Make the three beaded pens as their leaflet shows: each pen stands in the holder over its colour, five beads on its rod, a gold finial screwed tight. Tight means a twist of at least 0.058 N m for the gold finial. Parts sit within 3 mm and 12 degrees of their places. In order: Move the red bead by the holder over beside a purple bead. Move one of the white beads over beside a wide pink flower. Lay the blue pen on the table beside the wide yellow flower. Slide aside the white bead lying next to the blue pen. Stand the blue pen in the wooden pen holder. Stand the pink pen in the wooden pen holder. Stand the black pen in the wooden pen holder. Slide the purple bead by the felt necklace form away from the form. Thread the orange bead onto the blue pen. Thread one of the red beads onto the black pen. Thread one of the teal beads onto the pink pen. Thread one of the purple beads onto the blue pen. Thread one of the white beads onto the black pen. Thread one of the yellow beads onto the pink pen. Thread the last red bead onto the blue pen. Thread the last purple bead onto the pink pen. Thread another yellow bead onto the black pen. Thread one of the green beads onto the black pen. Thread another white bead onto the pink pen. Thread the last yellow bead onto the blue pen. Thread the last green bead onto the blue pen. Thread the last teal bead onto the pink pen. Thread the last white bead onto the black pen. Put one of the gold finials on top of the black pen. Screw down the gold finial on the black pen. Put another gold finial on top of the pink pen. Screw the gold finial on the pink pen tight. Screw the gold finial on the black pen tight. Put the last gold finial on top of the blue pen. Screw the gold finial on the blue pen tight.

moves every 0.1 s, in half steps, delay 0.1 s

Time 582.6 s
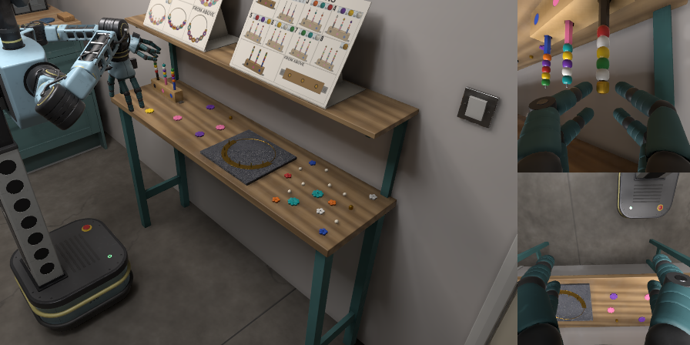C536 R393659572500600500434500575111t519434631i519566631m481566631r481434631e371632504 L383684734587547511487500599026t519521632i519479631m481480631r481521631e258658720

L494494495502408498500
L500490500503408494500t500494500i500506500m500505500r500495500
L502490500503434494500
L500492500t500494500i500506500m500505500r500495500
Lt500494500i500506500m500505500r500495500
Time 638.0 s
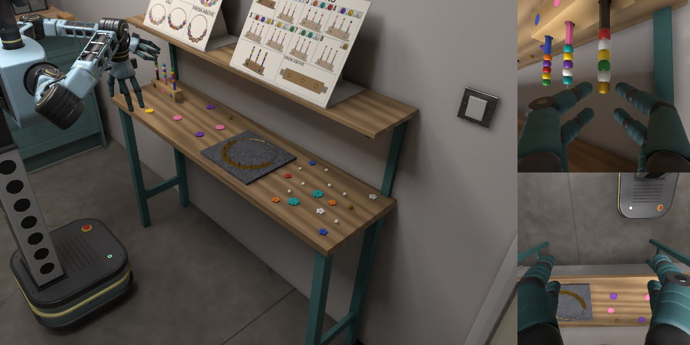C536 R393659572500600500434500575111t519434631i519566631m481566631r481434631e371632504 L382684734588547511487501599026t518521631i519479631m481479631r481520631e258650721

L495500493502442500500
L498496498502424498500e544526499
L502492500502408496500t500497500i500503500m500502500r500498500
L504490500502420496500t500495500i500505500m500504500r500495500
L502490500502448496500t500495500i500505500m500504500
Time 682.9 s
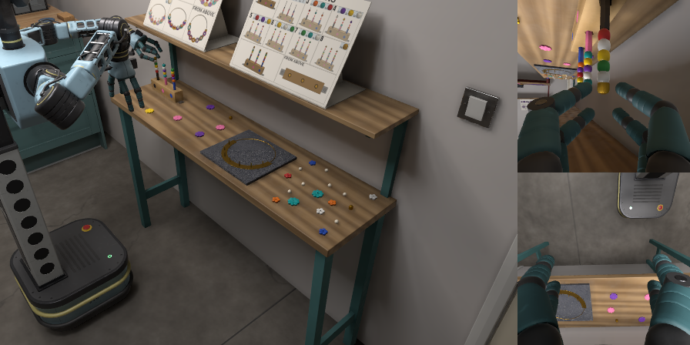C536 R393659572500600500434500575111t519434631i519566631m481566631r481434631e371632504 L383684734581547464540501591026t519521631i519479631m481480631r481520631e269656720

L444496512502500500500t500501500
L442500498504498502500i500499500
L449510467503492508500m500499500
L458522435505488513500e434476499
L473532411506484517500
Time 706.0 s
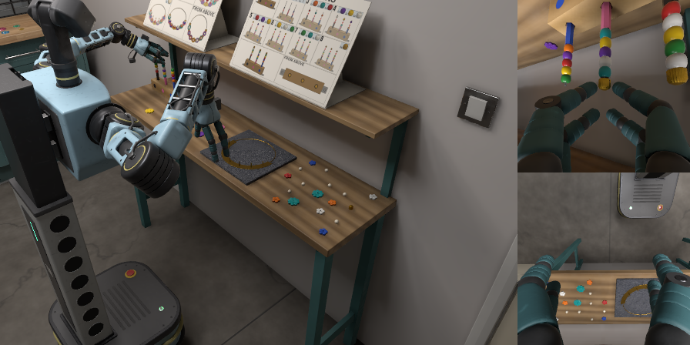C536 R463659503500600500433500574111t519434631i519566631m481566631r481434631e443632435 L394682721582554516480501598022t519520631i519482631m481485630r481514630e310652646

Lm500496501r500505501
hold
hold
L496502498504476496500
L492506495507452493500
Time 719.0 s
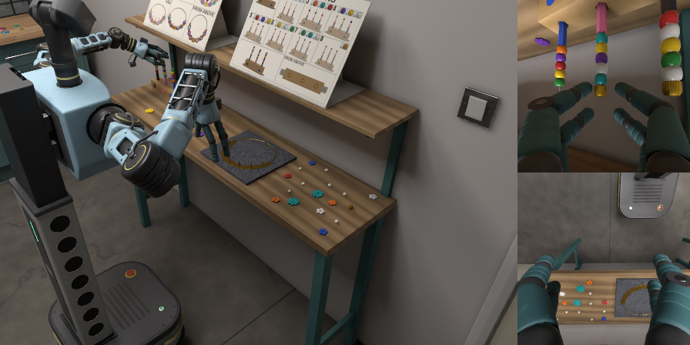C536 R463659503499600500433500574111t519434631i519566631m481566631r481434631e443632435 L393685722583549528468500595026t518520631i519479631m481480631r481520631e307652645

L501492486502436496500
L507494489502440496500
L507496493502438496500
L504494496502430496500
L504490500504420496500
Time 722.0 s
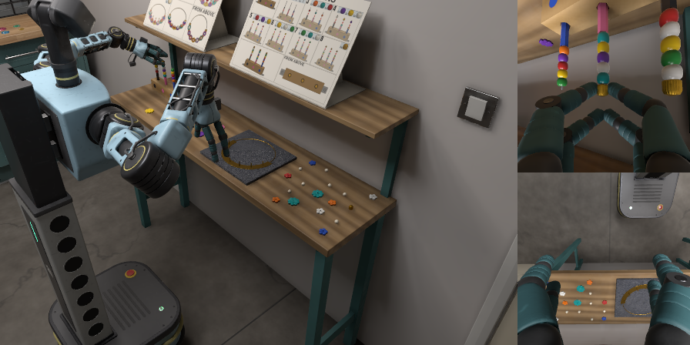C536 R463659503500600500433500574111t519434631i519566631m481566631r481434631e443632435 L394684722586548515482500598009t518511630i519486631m481494629r481507628e308653645

Lt500504500i500496500m500496500r500504500
L498494496t501508500i500493499m500491501r500509501
Lt500508501i500493500m500490502r500510502
Lt500505500i500497500m500491502r500509502
Lt500502500m500494501
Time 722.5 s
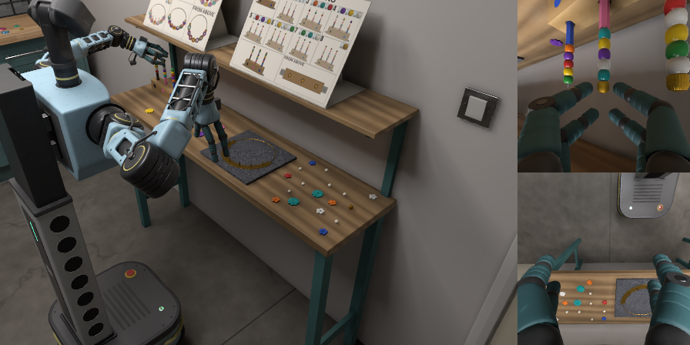C536 R463659503500600500433500574111t519434631i519566631m481566631r481434631e443632434 L394683721588547509490500599026t518520631i519479631m481484630r481517630e313654647

Lm500496501r500504501
hold
hold
L496500496500468502500m500499500
L495504493500436504500
L495500489500422502500
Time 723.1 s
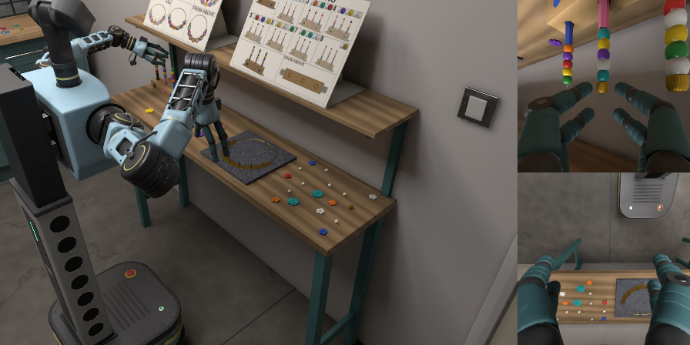C536 R463659503500600500433500574111t519434631i519566631m481566631r481434631e443632434 L394684722587547512486500599025t518520631i519479631m481480631r481520631e312654646

L495494485500426496500
L501492486503436494500
L507494489502440496500
L507496491500438498500
L504494496502430498500
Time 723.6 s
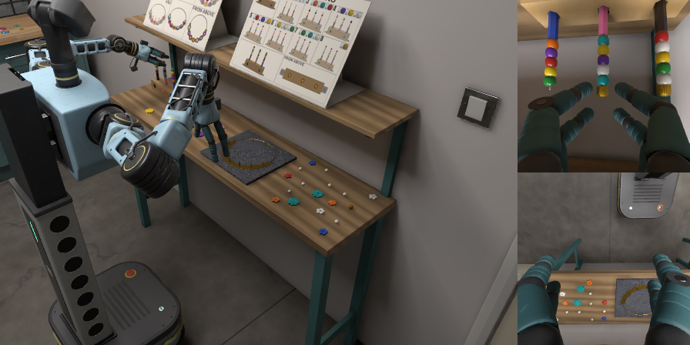C536 R463659503500600500433500574111t519434631i519566631m481566631r481434631e443632435 L393685721567549555436500577025t518520631i519479631m481479631r481521631e298650641

L502492500504420496500
L504490504504408496500e567506531
L505490507504408496500t500496500i500504500m500505500r500495500
L504490504504432498500
L500492500t500496500i500504500m500505500r500495500
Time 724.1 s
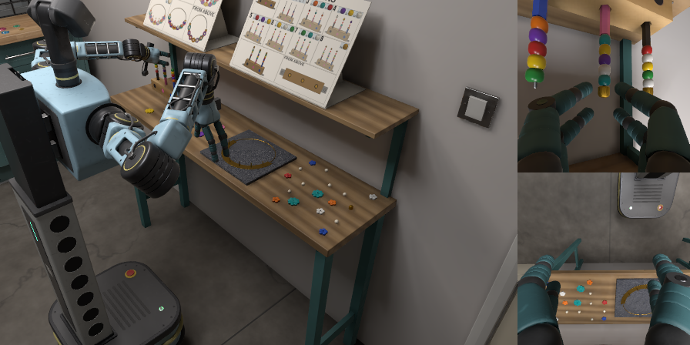C536 R463659503500600500433500574111t519434631i519566631m481566631r481434631e443632435 L393684721532548581407500537024t518520631i519480631m481480631r481520631e306651645

L496496498502484500500t500496500i500504500m500505500r500495500
Lt500496500i500504500m500505500r500495500
L496500500t500496500i500504500m500505500r500495500
Lt500496500i500504500m500504500
Lt500499499i500502499m500502499r500498499
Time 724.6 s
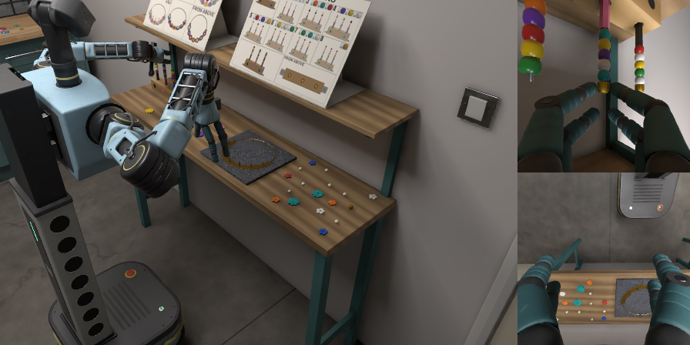C536 R463659503500600500433500574111t519434631i519566631m481566631r481434631e443632434 L393683722519547586402500521012t518513631i519485631m481488631r481512631e312651646

Lt500496498i500507497m500506497r500494497
Lt500493497i500512495m500510495r500490495
L496500498500510500500i500512495m500510495r500490495
L494500497500540500500t500492497i500512495
L492500497498570500500m500507497r500493497
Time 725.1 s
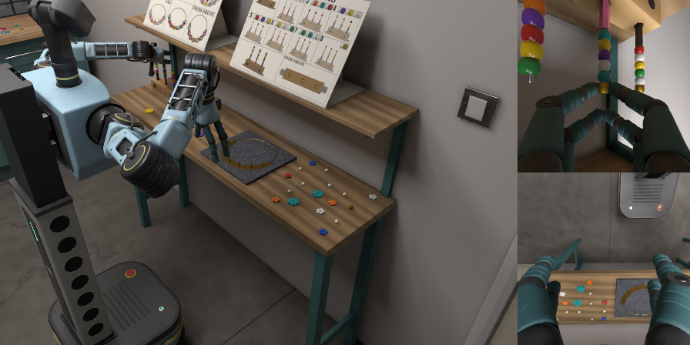C536 R463659503500600500433500574111t519434631i519566631m481566631r481434631e443632434 L393684722520547586402500522010t518512630i519487630m481494629r481506629e312651646

L490500497498584500500
L492500497500586500500
L494498501500580498500
L493496505502572496500
L493494507502564496500
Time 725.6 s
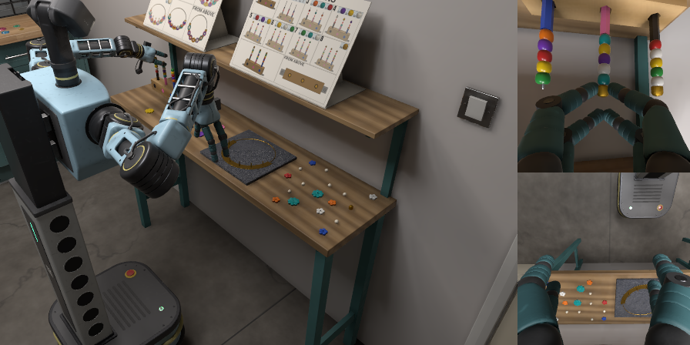C536 R463659503500600500433500574111t519434631i519566631m481566631r481434631e443632435 L393685721562550560430500572008t518511630i519487630m481494629r481506629e299649641

L493492507502560496500
L497494506502568496500
L503492506502584496500
L506490503503580494500t500497499i500506498m500503499r500496499
L506490499503556492500t499500500i500499500m500499500r500500499
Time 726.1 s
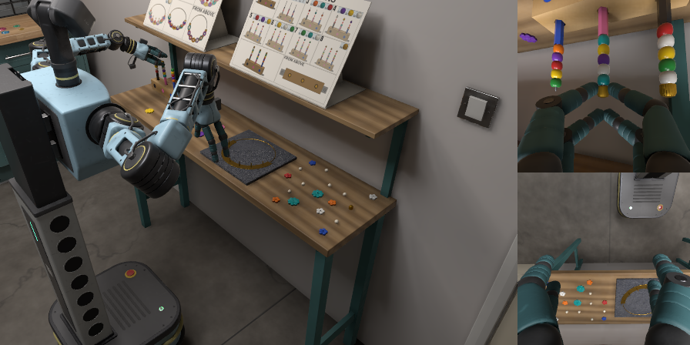C536 R463659503500600500433500574111t519434631i519566631m481566631r481434631e443632435 L393685722581550530466500594008t518511630i519487630m481494629r481506629e304651643

L503492494t500502500i500498500m500498500r500502500
Lt500504500i500496500m500496500r500504500
Lt500508500i500493500m500491501r500509501
L498498498500500500500i500494500m500490501r500510501
Lt500505501i500497501m500491502r500509502
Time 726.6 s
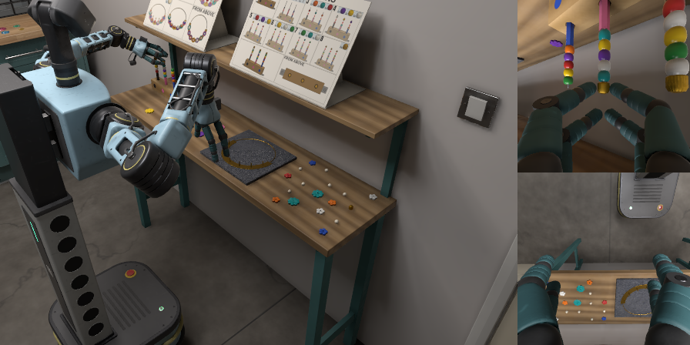C536 R463659503500600500433500574111t519434631i519566631m481566631r481434631e443632434 L394683721588547509489500599017t518516630i519482631m481490629r481510629e313653646

Li500499500m500494501r500506501
L500498498m500496501r500504501
hold
hold
hold
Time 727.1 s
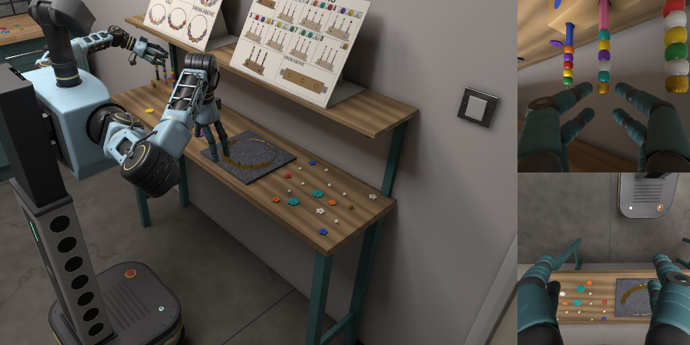C536 R463659503500600500433500574111t519434631i519566631m481566631r481434631e443632434 L394684721588547509489500599026t518521631i519479631m481480631r481520631e313653647

hold
L498500498500466502500
L496502496500434502500
L495500489500420500500
L497494486502426496500
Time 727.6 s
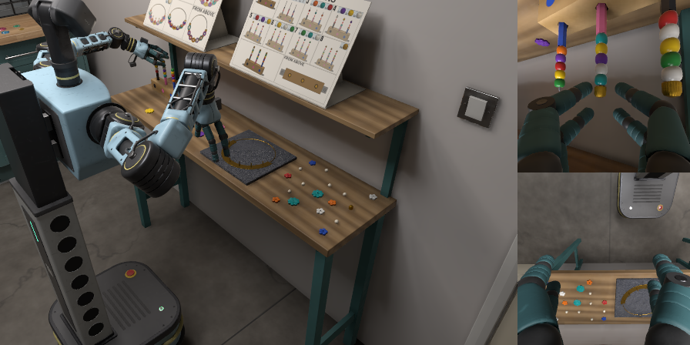C536 R463659503500600500433500574111t519434631i519566631m481566631r481434631e443632434 L393685722580550533462500593026t518521631i519479631m481480631r481520631e303651643

L501492486503436494500
L507494489500440496500
L507494493500438496500
L504492496502432496500
L502490500504424496500
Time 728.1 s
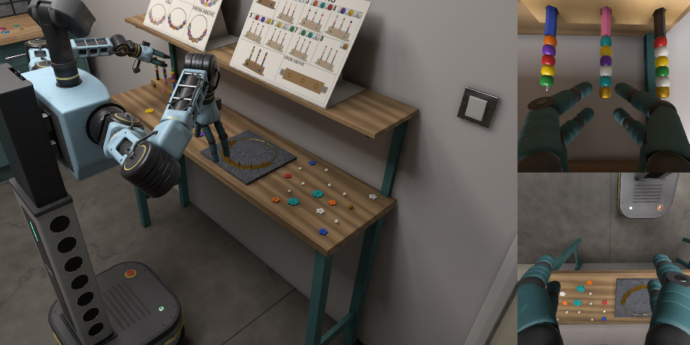C536 R463659503500600500433500574111t519434631i519566631m481566631r481434631e443632435 L393685721562549561429500571026t518521631i519479631m481479631r481520631e298649641

L504490504504410498500
L506492505504408498500t500495500i500504500m500505500r500496500
L504492502504432498500e574504528
L500494500t500495500i500504500m500505500r500496500e543500514
L496494500502484500500t500495500i500504500m500505500r500496500
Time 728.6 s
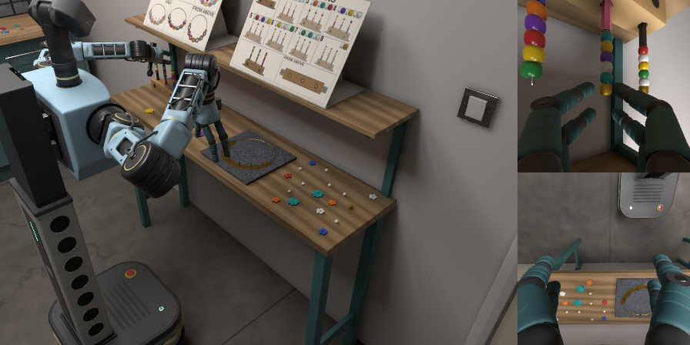C536 R464660503499600500433500574111t519434631i519566631m481566631r481434631e443632435 L394684722521547586403500524018t518516631i519482631m481484631r481517631e311651646

Lt500495500i500504500m500505500r500496500
Lt501495500i500504500m500505500r500496500
L498500500500498500500t501499500i500502500r500496500
Lt500498499m500501499r500499499
Lt500495498i500507498m500505498r500495498
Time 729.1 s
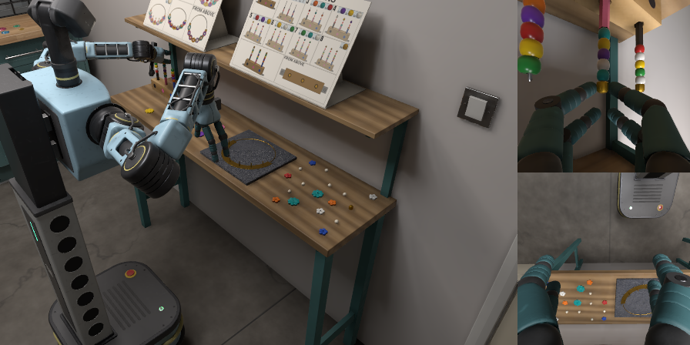C536 R463659503500600500433500574111t519434631i519566631m481566631r481434631e443632435 L393683722519547586402500521012t519512632i519485631m481489631r481512631e312651647

Lt500492496i500512495m500510495r500491496
L496500498500510500500t500491496i500514494m500511495r500490495
L494502497500542500500r500492497
L492502495498572500500
L490502497498584500500
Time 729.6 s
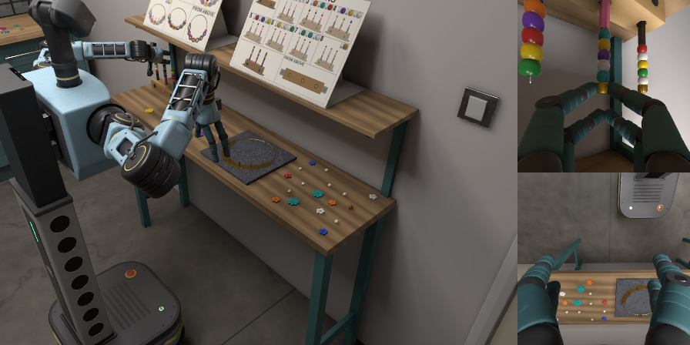C536 R464659503499600500433499574111t519434631i519566631m481566631r481434631e443632435 L394684722533548581407500538008t518510630i519486631m481495628r481507628e306650644

L492500497500584500500t500493498
L494500501500578498500
L496496504502570496500
L493492505502564496500
L493492507502560496500
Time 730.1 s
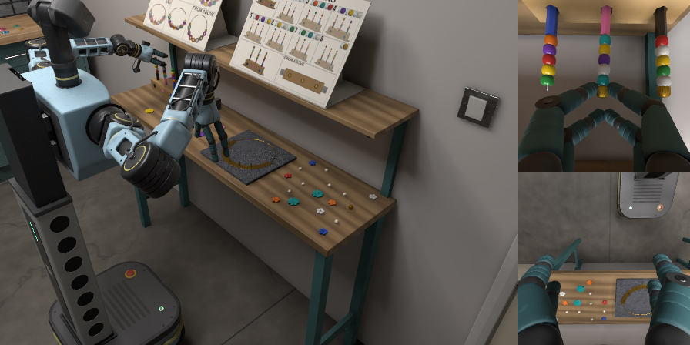C536 R463659503500600500433500574111t519434631i519566631m481566631r481434631e443632435 L394685721567549555437500577008t518510631i519486630m481495628r481507629e299649641

L497494506502566496500
L503492506500580496500
L506490503503580494500t500495498i500508497m500504498r500496498
L506490499503560492500t500499500i500501500m500501500r500499500
Lt500502500i500498500m500498500r500502500
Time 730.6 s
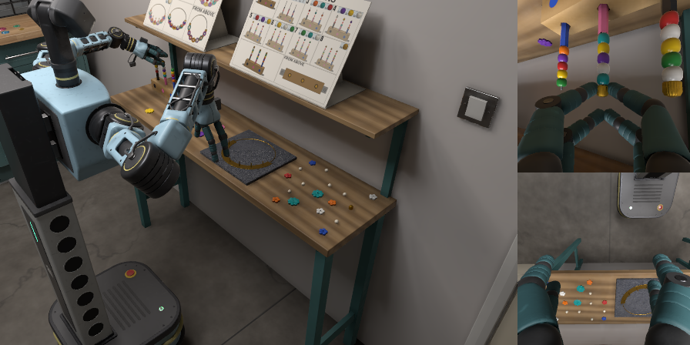C536 R463659503500600500433500574111t519434631i519566631m481566631r481434631e443632435 L394684722586549516481501598009t518511631i519486630m481494628r481507629e308652645

Lt500504500i500497500m500496500r500504500
Lt500509500i500493500m500491501r500508501
Lt500509500i500492500m500489502r500510502
Lt500506500i500496500m500490502r500509502
Li500499500
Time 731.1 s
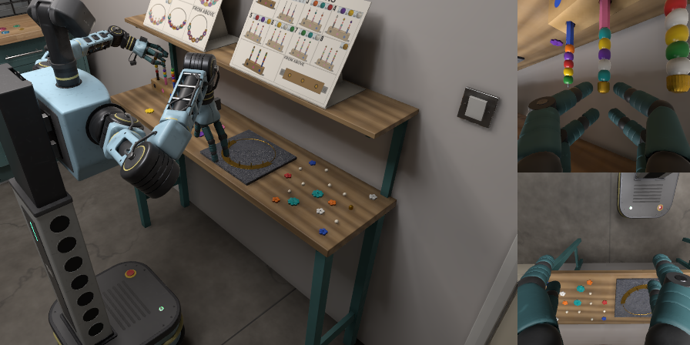C536 R463659503500600500433500574111t519434631i519566631m481566631r481434631e443632435 L394683721588547509490500599027t518521631i519478631m481484630r481517630e314653647

Li500501500m500496501r500504501
hold
hold
L496500496500468502500m500499500r500501500
L495502493500436504500m500499500
L493500489500420502500
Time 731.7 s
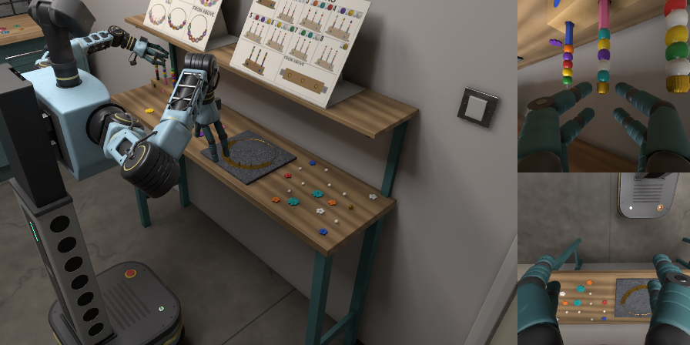C536 R463659503500600500433500574111t519434631i519566631m481566631r481434631e443632434 L394684722587547512486501599026t518521631i519479631m481480631r481520631e312653646

L495492485502426498500
L501492486502436496500
L505494488502440496500
L507496493502436496500
L504494496502430496500
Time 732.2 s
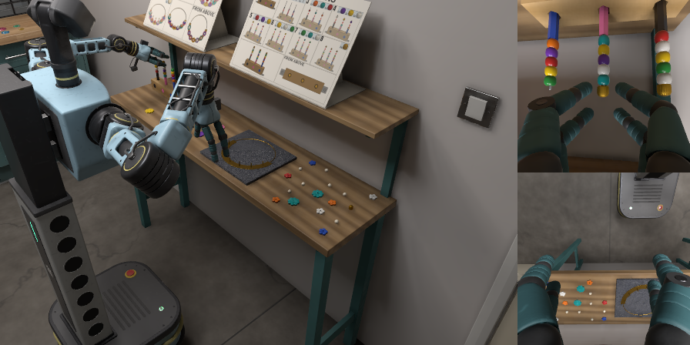C536 R463659503500600500433500574111t519434631i519566631m481566631r481434631e443632435 L393685721569549553440500580026t518521631i519479631m481479631r481521631e298649641

L504490500504422496500
L504488504504408496500
L504490504504408496500t500495500i500504500m500505500r500495500
L502490502504432498500e574504528
L500494500502462498500t500495500i500504500m500505500r500495500
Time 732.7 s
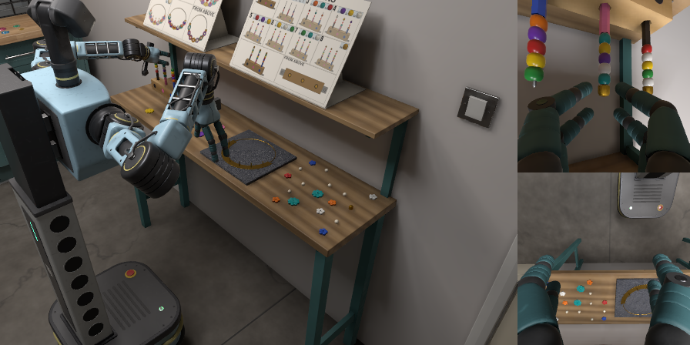C536 R463659503500600500433500574111t519434631i519566631m481566631r481434631e443632435 L393684721532548581407500537025t518520631i519480631m481480631r481520631e306651645

Lt500495500i500504500m500505500r500495500
Lt500495500i500504500m500505500r500495500
Lt500495500i500504500m500505500r500495500
Li500504500m500504500r500496500
Lt500498499i500504499m500503499r500497499
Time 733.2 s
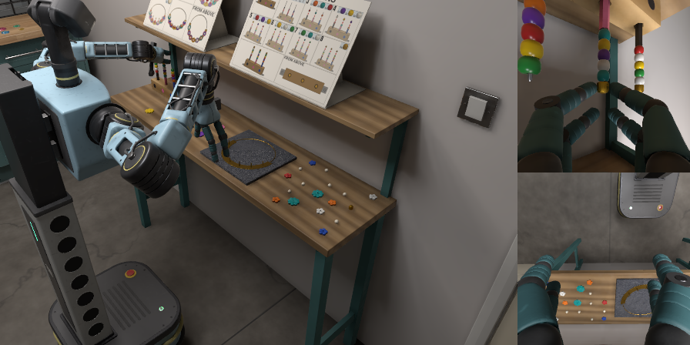C536 R463659503500600500433500574111t519434631i519566631m481566631r481434631e443632434 L393683722519547586402501521012t518512631i519485631m481488631r481512631e312650646

Lt500495498i500509497m500507497r500493497
Lt500492496i500513494m500510495r500489494
L498500500500510500500
L494500497500540502500t500491496i500514494m500508496r500492496
L492500495500570502500
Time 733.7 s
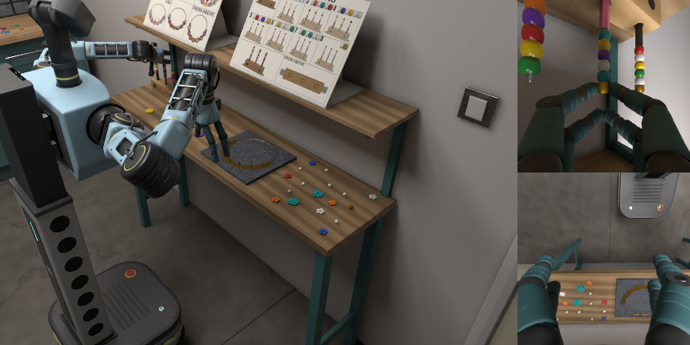C536 R463659503500600500433500574111t519434631i519566631m481566631r481434631e443632434 L393684722521547586403500524009t518511630i519486631m481494629r481506628e310650646

L490500495500584500500t500492497
L490500497500586498500m500507497
L492500501500580498500
L493498505500572496500
L495494508502564496500
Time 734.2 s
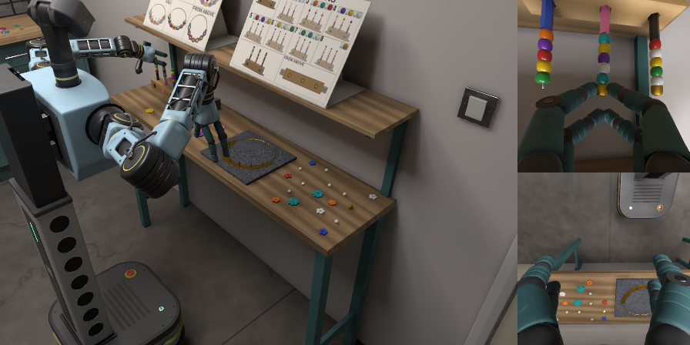C536 R463659503500600500433500574111t519434631i519566631m481566631r481434631e443632435 L393685721562550561430500571008t518510630i519486631m481494629r481506628e298649641

L493492507502560496500
L497494506502568498500
L501494506500584496500
L506492501503580494500t500496499i500507498m500504499r500496499
L506490497503556492500t499500500i500501500m500499500r500499500
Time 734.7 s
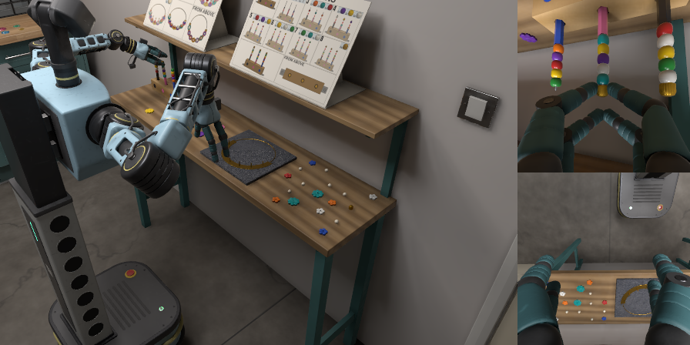C536 R463659503500600500433500574111t519434631i519566631m481566631r481434631e443632435 L393684722581550530465500594008t518510630i519486631m481494629r481506628e304651643

Lt500502500i500498500m500498500r500502500
Lt500504500i500496500m500496500r500504500
Lt501508500i500492500m500491501r500510501
Lt500508500i500493500m500490501r500511501
Li500497500m500491501r500509501
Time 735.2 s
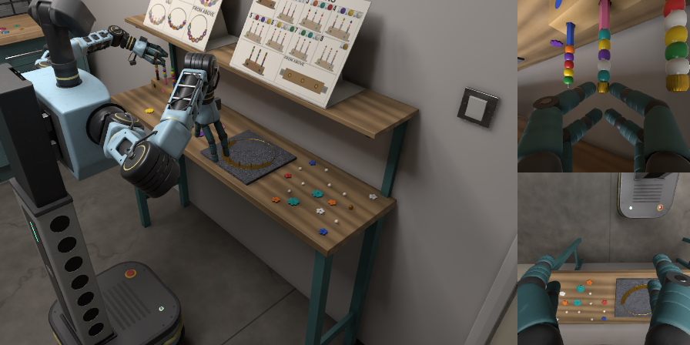C536 R463659503500600500433500574111t519434631i519566631m481566631r481434631e443632434 L394683721588547509489500599017t518515631i519482631m481489629r481510629e313653647

Lt500502500m500494501r500506501
hold
Lr500502501
hold
Lm500499500
Lr500501500
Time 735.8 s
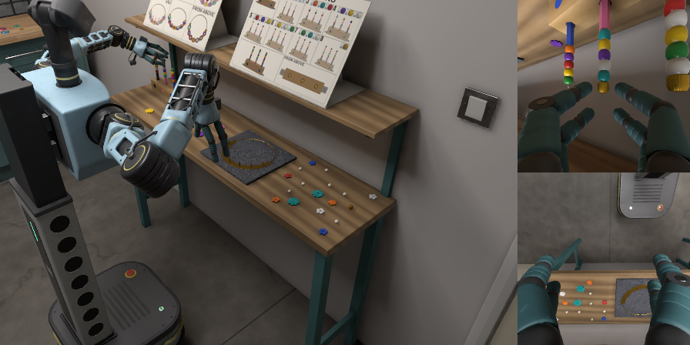C536 R463659503500600500433500574111t519434631i519566631m481566631r481434631e443632434 L394683721588547509489500599026t518520631i519479631m481480631r481520631e313653647

hold
L498498498500494500500
L498500498500466500500
L497504494500436500500
L495500491500424500500
L497496488500428496500
L501492488502438496500
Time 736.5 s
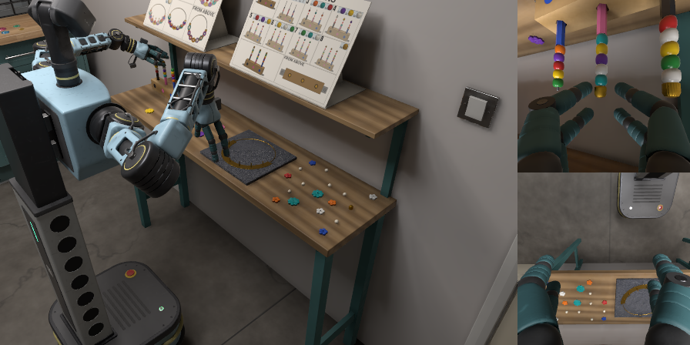C536 R463659503500600500433500574111t519434631i519566631m481566631r481434631e443632434 L393685722579549537458500591026t518520631i519479631m481479631r481521631e300650642

L507494489502442496500
L507494491502438498500
L505494494502432496500
L502492500502424496500
L504490504504412496500
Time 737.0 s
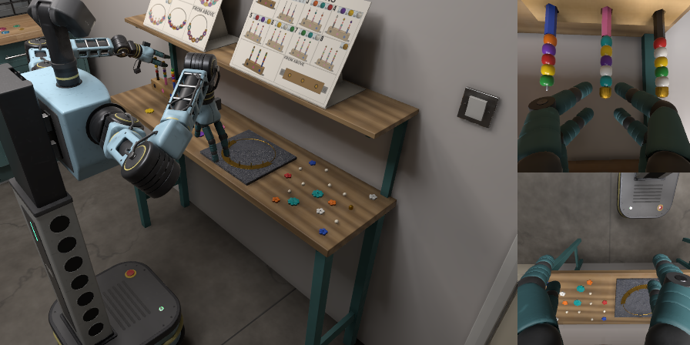C536 R463659503500600500433500574111t519434631i519566631m481566631r481434631e443632435 L393685720559549564427500568026t518520631i519479631m481479631r481521631e299649641

L505490507504408496500t500496500i500505500m500504500r500495500
L504492504504428498500e576506528
Lt500496500i500505500m500504500r500495500e551502517
Lt500496500i500505500m500504500r500495500
Lt500496500i500505500m500504500r500495500
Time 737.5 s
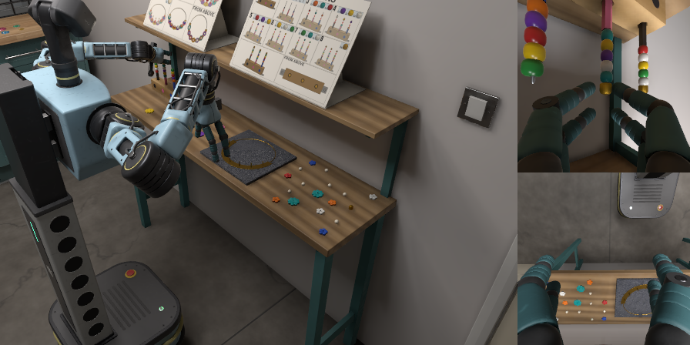C536 R464660503499600500433500574111t519434631i519566631m481566631r481434631e443632434 L394684722520547586403501522017t518516631i519484631m481483631r481516631e312650646

Lt500496500i500505500m500504500r500495500
Lt500498500i500502500m500504500r500496500
Lt500501500i500500499m500504500
Lt500497499i500506498m500503499r500497499
Lt500494498i500511496m500507497r500493497
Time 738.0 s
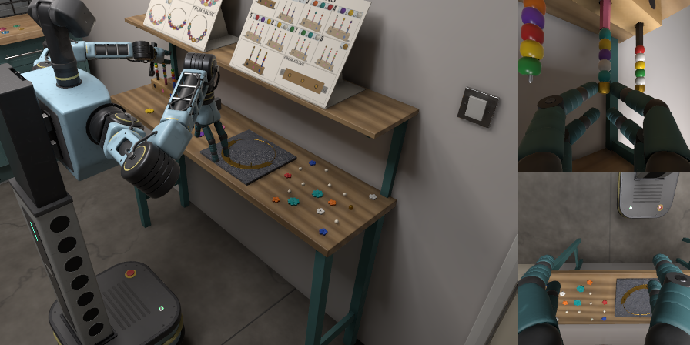C536 R463659503500600500433500574111t519434631i519566631m481566631r481434631e443632435 L394684722518547586402500521012t518514631i519486631m481489631r481510631e312650647

Lt500491496i500515494m500510495r500489494
Lr500491495
L498498498500508500500t500491497r500493497
L494500497500538500500
L492500495500568500500
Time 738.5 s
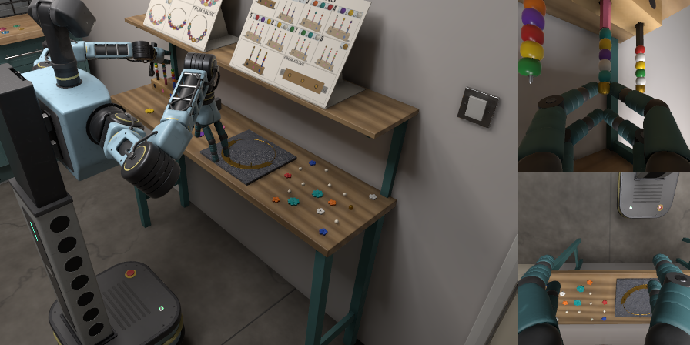C536 R463659503500600500433500574111t519434631i519566631m481566631r481434631e443632434 L394684722520547586403500523009t518512630i519488631m481493628r481505628e312650646

L490500497498584500500
L490500497498584498500
L492500499500578498500
L494498503502570496500
L493494505502564496500
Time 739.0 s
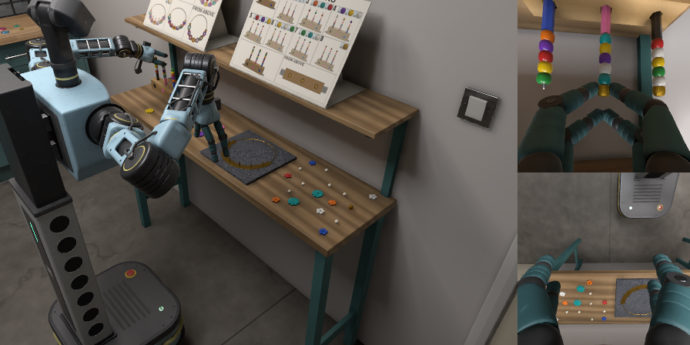C536 R463659503500600500433500574111t519434631i519566631m481566631r481434631e443632435 L393685721561549562429500570008t518512631i519488631m481493628r481505629e299649641

L493492507502560496500
L495494508502564496500
L501494506502576496500
L504492504503582494500t500495498i500510496m500504498r500495498
L504492498501564494500t500498499i500503499m500501499r500499499
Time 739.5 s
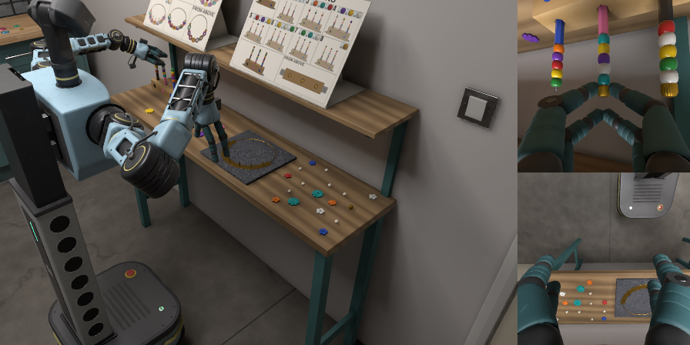C536 R463659503500600500433500574111t519434631i519566631m481566631r481434631e443632435 L393684722584549523474501596008t518512631i519488631m481493628r481505629e307652645

L504492496t500501500i500499500m500499500r500501500
Lt500503500i500497500m500497500r500504500
Lt500505500i500495500m500495501r500507501
Lt500509500i500492499m500491501r500511501
Lt500506501i500494500m500491502r500511502
